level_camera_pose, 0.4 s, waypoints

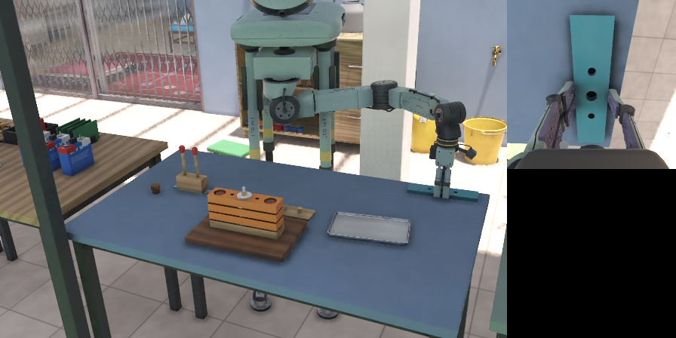R 549 804 1543, 0 100 0, 40 0 92, 52. Base. Camera 826, -2 42 91, 100 6 0
R637701636500600500540500592052 B500500500

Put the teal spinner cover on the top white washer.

R630689633500600500541500591045
